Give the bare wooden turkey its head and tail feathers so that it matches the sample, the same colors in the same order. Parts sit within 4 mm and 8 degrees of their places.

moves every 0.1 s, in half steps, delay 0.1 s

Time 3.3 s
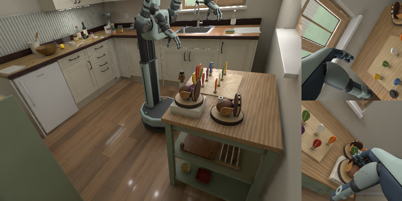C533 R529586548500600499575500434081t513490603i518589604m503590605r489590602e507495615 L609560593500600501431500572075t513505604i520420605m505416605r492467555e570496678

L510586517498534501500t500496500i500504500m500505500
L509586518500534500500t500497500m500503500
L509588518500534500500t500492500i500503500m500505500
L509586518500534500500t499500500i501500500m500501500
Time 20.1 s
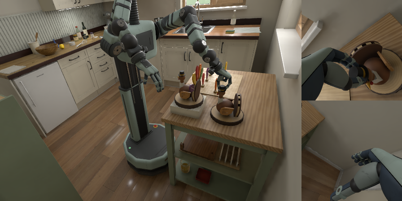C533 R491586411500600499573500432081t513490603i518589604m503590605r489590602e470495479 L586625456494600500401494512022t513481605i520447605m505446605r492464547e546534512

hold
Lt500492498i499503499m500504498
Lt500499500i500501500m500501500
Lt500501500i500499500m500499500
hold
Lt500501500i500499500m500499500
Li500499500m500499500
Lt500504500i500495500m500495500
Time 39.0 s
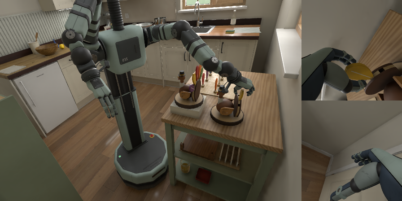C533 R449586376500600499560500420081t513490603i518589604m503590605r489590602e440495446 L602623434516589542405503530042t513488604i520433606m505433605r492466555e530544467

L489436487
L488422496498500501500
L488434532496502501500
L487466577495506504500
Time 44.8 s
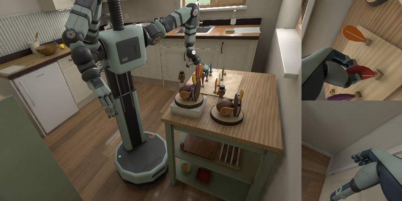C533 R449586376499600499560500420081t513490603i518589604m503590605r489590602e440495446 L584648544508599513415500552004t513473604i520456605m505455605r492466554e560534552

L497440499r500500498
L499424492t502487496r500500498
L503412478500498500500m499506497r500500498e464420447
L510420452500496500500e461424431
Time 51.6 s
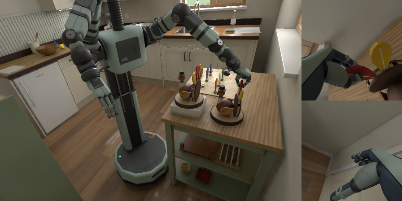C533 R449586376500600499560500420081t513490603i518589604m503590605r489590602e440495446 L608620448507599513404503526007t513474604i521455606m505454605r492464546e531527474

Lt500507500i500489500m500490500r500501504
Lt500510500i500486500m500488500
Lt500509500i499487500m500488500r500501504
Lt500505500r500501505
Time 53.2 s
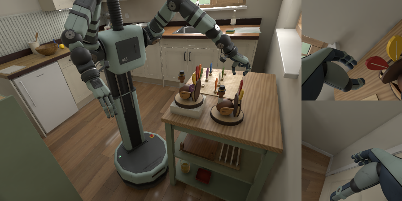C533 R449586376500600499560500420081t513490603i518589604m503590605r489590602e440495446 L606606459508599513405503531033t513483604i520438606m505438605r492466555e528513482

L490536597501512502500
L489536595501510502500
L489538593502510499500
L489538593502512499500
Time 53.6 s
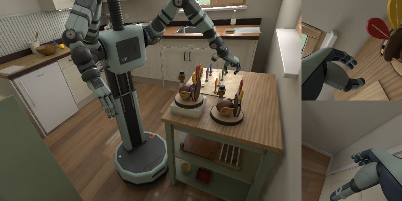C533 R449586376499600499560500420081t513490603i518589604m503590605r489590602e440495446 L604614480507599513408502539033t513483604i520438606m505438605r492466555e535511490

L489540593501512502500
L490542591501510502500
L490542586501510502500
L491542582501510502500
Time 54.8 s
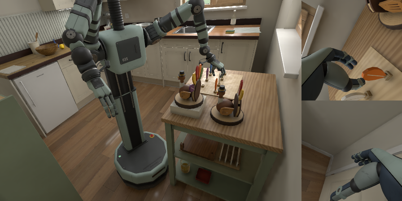C533 R449586376499600499560500420081t513490603i518589604m503590605r489590602e440495446 L601636518509599513415500553033t513483604i520438606m505438605r492466555e558524515

hold
L496516499t500499500i500502500m500501500
L493534498t500495500i500505500m500505500
L496542499i500506500
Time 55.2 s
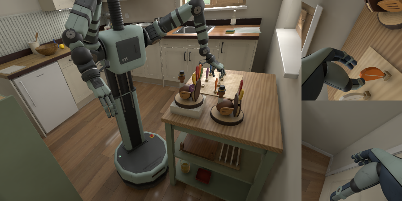C533 R449586376499600499560500420081t513490603i518589604m503590605r489590602e440495446 L600639518508599513415500553032t513483604i520439606m505439605r492466555e558526515

L496544499t500495500i500506500m500505500
L496538501500498500500t500496500i500506500m500505500
L496524501t500496500i500506500m500505500
L496510501t500496500i500506500m500505500
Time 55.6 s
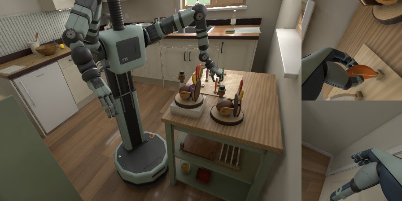C533 R449586376499600499560500420081t513490603i518589604m503590605r489590602e440495446 L600648518508599513415500552019t513477604i520446606m505445605r492466555e562534515

L497502499t500496500i500506500m500505500
L497498499t500496500i500506500m500505500
Lt500496500i500506500m500505500
Lt500495500i500506500m500505500
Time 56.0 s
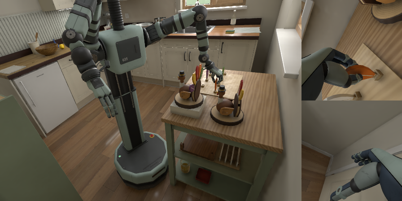C533 R449586376499600499560500420081t513490603i518589604m503590605r489590602e440495446 L600649518508599513415500552007t513473605i520454606m505452605r492466555e563535516

Lt500497500i500503499m500505500
Lt500498500i499504499m500502500
Lt500492497i498505498m500502498
L496496501t501486495i498506497m499504497r500500498
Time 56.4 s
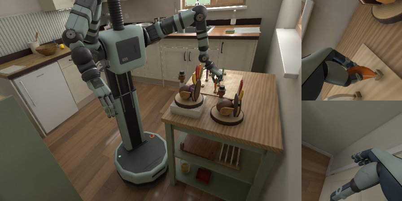C533 R449586376499600499560500420081t513490603i518589604m503590605r489590602e440495446 L600649518508599513415500552005t513473605i520456606m506455606r492466555e563535515

L498486501t502483494i498507497m499505497
L498472501r500500497
L496454499
L497440497r500500498
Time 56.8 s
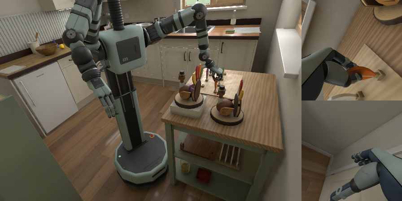C533 R449586376499600499560500420081t513490603i518589604m503590605r489590602e440495446 L600645518508599513415500552003t512472605i520457606m505455605r492466553e562533515

L502428487496498501500r500500498
L506424470492496503500
L515436446487492505500r500500498
L522452424480488509500
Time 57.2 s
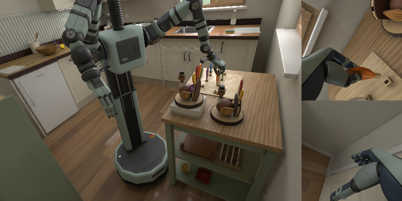C533 R449586376499600499560500420081t513490603i518589604m503590605r489590602e440495446 L601630513507599509414501550003t511472605i520458605m505455605r492466551e555520514

L524462413478488510500r500500498
L525466410477488508500
L525468410476486509500
L524468413476486509500r500499499
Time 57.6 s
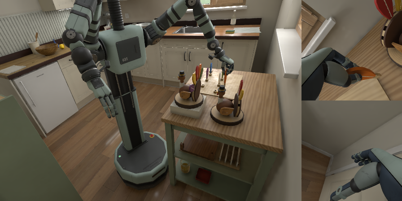C533 R449586376499600499560500420081t513490603i518589604m503590605r489590602e440495446 L607622493499600492409503541003t511472605i520458605m505455605r492466549e551515510

L524470417477488508500
L520474425479490507500
L516478437483490506500
L512482449487492505500i499505498r499499499
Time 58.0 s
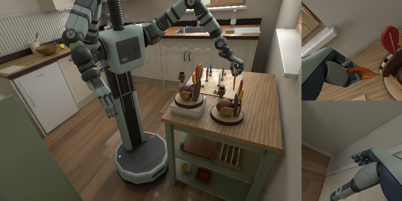C533 R449586376499600499560500420081t513490603i518589604m503590605r489590602e440495446 L612617475494597476406502533003t511472605i520458605m505455605r492465548e550516509

L507488466491496503500
L503492480494498500500
L501494491496498499500
hold
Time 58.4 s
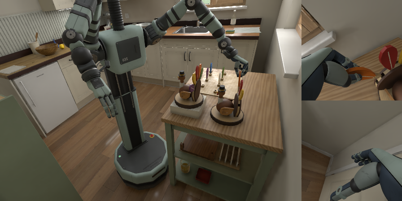C533 R449586376499600499560500420081t513490603i518589604m503590605r489590602e440495446 L614615467493595469404502529003t511472605i520458605m505455605r491464547e551517507

hold
L498498501501498502500
L499500496505490507500
L500502494507484514500t504484494
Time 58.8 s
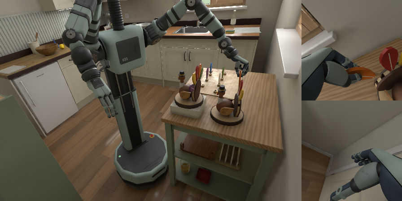C533 R449586376499600499560500420081t513490603i518589604m503590605r489590602e440495446 L614615467491595470403499526003t511472605i520458605m505455605r491464547e551517506

L499504492506488511500
L496506495504494505500
L497506497
L497506497
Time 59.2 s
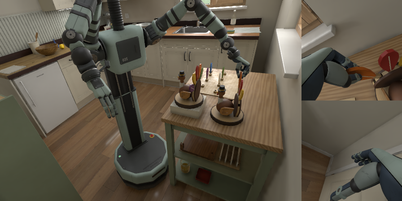C533 R449586376499600499560500420081t513490603i518589604m503590605r489590602e440495446 L614616466488595473402493520003t512472604i520458605m505455605r491464547e550518504

L495506498
L495506498
L497508497
L496506495
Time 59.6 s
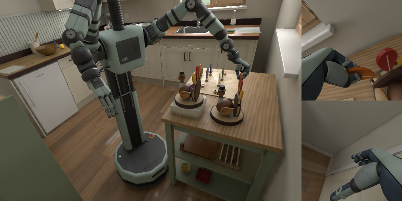C533 R449586376499600499560500420081t513490603i518589604m503590605r489590602e440495446 L614618465488595472402493520003t512472604i520458605m505455605r491464547e551519503

L494506496
L495506498
L497506497
L497506497
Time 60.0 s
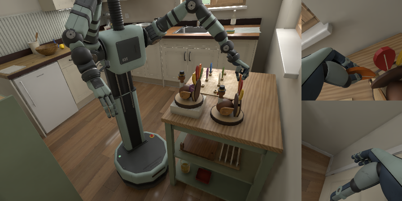C533 R449586376499600499560500420081t513490603i518589604m503590605r489590602e440495446 L614620464488595473402493520003t512472604i520458605m505455605r491464547e551520502

L497508497
L496506495
L494506496
L495506498t505483495
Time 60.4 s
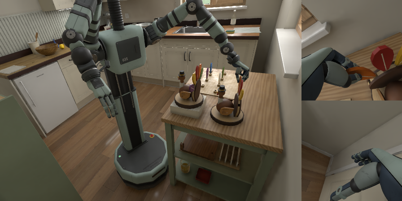C533 R449586376499600499560500420081t513490603i518589604m503590605r489590602e440495446 L613622463488595472402493520003t512472604i520458606m505455605r491464547e552522501

hold
L498498501
hold
hold
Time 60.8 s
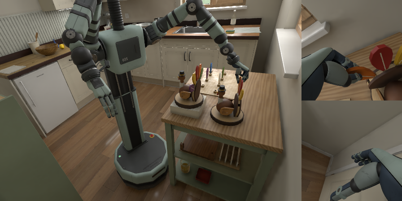C533 R449586376499600499560500420081t513490603i518589604m503590605r489590602e440495446 L613622463488595472402493520003t512472605i520457606m505455605r491464547e552523501

hold
L496498501
hold
Lt504484494i499504498m500504498
Lt502492498i499503499m500502499
Lt500501500i500499500m500501500
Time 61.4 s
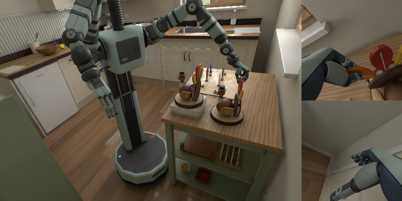C533 R449586376499600499560500420081t513490603i518589604m503590605r489590602e440495446 L613622463488595472402493520003t512472605i520457606m505455605r491464547e552522501

Lm500499500
hold
Lt501500500i500498501m500498500
Lt501500500i500496501m500498500
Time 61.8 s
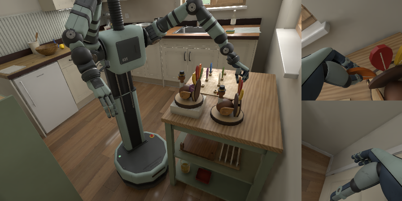C533 R449586376499600499560500420081t513490603i518589604m503590605r489590602e440495446 L613623463488595472402493520007t512475605i520457606m505453605r491464547e552522501

Lt501504500i501492501m500495500r500500501
Lt501507499i501485499m500491500r500501504
Lt500510499i500482498m500489500r501502505
Lt500509499i500485499m500489500r501502506
Lt500505500i500491499
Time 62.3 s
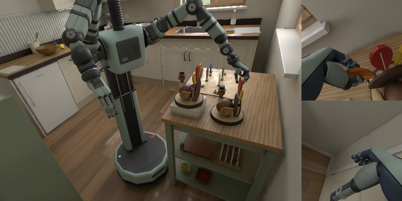C533 R449586376499600499560500420081t513490603i518589604m503590605r489590602e440495446 L613623463488595472402493520022t513480605i520447606m505445605r491465550e552522501

Lt500501500i500497500r500500503
Lt500498500r500500502
hold
L499484504
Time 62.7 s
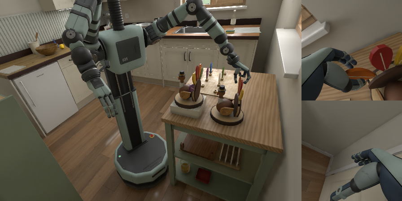C533 R449586376499600499560500420081t513490603i518589604m503590605r489590602e440495446 L613623463488595472402493520033t513484604i520438605m505438605r492466555e552522501

L502462512
L503438520
L505420526502502499500
L506438547506504498500
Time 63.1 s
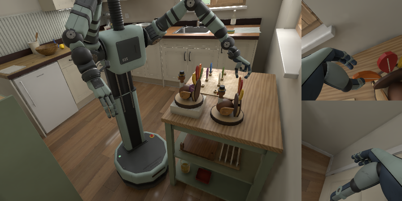C533 R449586376499600499560500420081t513490603i518589604m503590605r489590602e440495446 L614613466488595473402493520033t513483604i520438605m505438605r492466555e550518504

L508478576511508494500
L509510592516510492500
L513524597516510492500
L511528596516510492500
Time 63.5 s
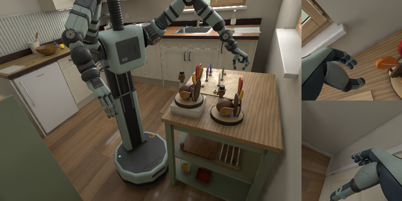C533 R449586376500600499560500420081t513490603i518589604m503590605r489590602e440495446 L617609482491598482403496526033t513483604i520438605m505438605r492466555e548512510

L510528594516510490500
L508528595516510492500
L508530595514510493500
L510530594514512493500
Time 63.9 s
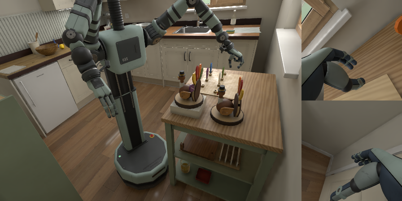C533 R449586376499600499560500420081t513490603i518589604m503590605r489590602e440495446 L620616504496600494405498533033t513483604i520438605m505438605r492466555e552515517

L510532594516512492500
L510530594516510490500
L509530592516510490500
L508530593516510492500
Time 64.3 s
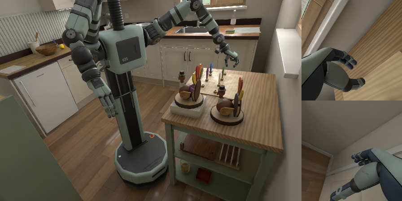C533 R449586376499600499560500420081t513490603i518589604m503590605r489590602e440495446 L623624525503600506408500540033t513483604i520438605m505438605r492466555e557521524

L508530595516510492500
L510530594514510491500
L509530592514510491500
L507528587514508493500
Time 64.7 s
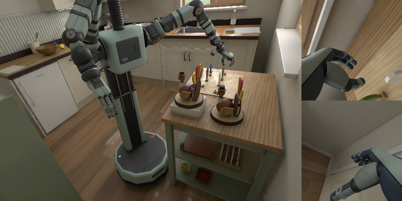C533 R449586376499600499560500420081t513490603i518589604m503590605r489590602e440495446 L627631548511598518412500548033t513483604i520438605m505438605r492466555e562531535

L507524578514508493500
L505518562511508494500
L502512542507504495500
L499506522503502497500
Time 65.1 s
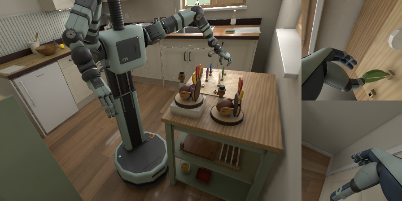C533 R449586376499600499560500420081t513490603i518589604m503590605r489590602e440495446 L628636562515596525415500553033t513483604i520438605m505438605r492466555e564537540

L498500507
hold
hold
hold
hold
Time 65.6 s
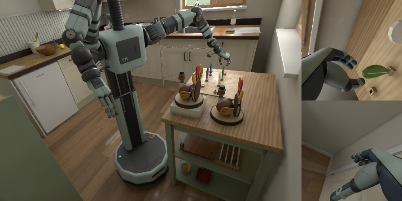C533 R449586376499600499560500420081t513490603i518589604m503590605r489590602e440495446 L629637563516595526415500553033t513483604i520438605m505438605r492466555e564539542

hold
L496496499
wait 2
L497500499
L498516501t500497500i500503500m500503500
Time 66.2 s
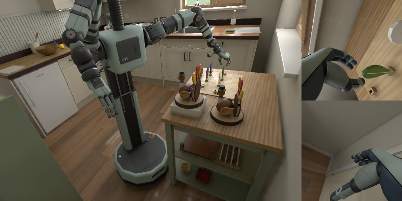C533 R449586376499600499560500420081t513490603i518589604m503590605r489590602e440495446 L628637563516595526415500553033t513483604i520438605m505438605r492466555e564539542

L498532501t500495500i500504500m500505500
L496542501i500504500
L498544501t500496500i500504500m500505500
L496536501500498500500t500497500i500504500m500505500
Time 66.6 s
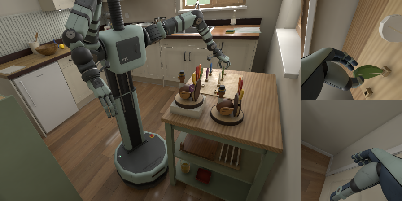C533 R449586376499600499560500420081t513490603i518589604m503590605r489590602e440495446 L628644563516595526415500553024t513479604i520442605m505443605r492466555e565544544

L496524501t500497500i500504500
L497510499t500496500i500504500m500505500
Li500504500m500505500
Lt500496500i500504500m500505500
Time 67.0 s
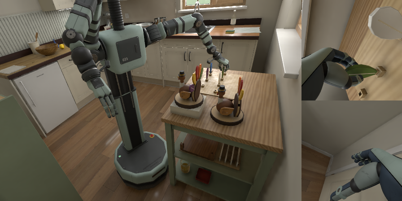C533 R449586376499600499560500420081t513490603i518589604m503590605r489590602e440495446 L629649563516595526415500552014t513475604i520447605m505449605r492466555e565548546

Lt500496500i500504500m500505500
Lt500496500i500504500m500505500
Lt500496500i500504500m500505500
L496498501t499500500i500505500m500501500
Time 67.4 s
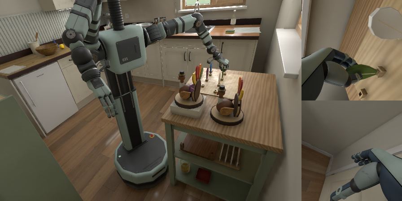C533 R449586376499600499560500420081t513490603i518589604m503590605r489590602e440495446 L629649563516595526415500552007t513472604i520451605m505453606r492466555e565548546

Li500505500m500500499
Lt500498499i500503500m500501499
Lt501492498i499501499m500504498
L498492501t502486496i499503498m500507498r500500498
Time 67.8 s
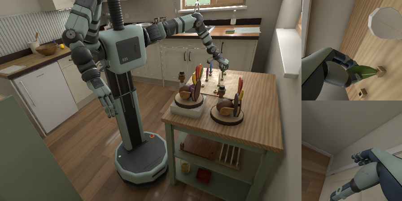C533 R449586376499600499560500420081t513490603i518589604m503590605r489590602e440495446 L628649563516595526415500552005t513472605i520454606m505454605r492466555e565548546

L498478501t502483494i498505497m499508496
L497462499t501485495m499508497r500500497
L496448499i499507497m499508496
L497434491496500501500r500500498
